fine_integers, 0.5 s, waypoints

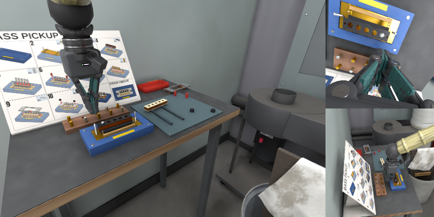R 866 -276 78, 3 -2 -100, 25 97 -1, 0. Camera 455 -71 274, 55 -71 -44, -79 -62 1
86647,-27576,7832,3941,30858,-208,0

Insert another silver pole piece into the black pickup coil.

92864,-27318,5910,3963,31083,-76,2400
